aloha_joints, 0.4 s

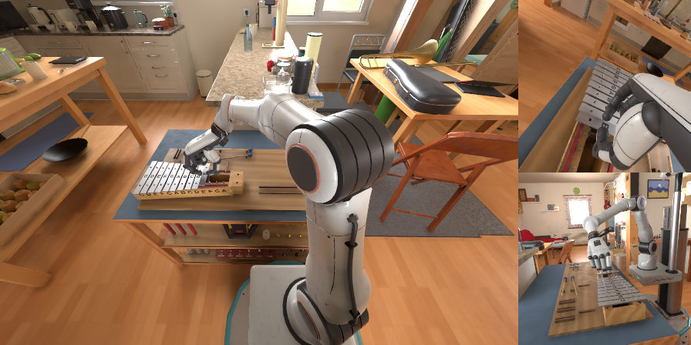R joints -26 16 96 22 73 -97, 478 376 826, -17 2 -98, 5 100 1, 6, tips 24 47 155, 26 84 157, 9 64 88, -14 61 80, -31 59 72. Torso joints 284. Base. Head 0 48. Camera 20 157 1349, 67 0 -74, 0 -100 0
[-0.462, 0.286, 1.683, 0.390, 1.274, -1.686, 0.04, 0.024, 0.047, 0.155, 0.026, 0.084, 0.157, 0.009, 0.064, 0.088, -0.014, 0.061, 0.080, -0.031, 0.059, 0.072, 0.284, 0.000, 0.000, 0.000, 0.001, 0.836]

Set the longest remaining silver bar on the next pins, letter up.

[-0.470, 0.293, 1.689, 0.404, 1.245, -1.663, 0.00, 0.026, 0.059, 0.150, 0.027, 0.073, 0.151, 0.009, 0.064, 0.089, -0.015, 0.061, 0.080, -0.030, 0.059, 0.072, 0.284, 0.000, 0.000, 0.000, 0.003, 0.837]
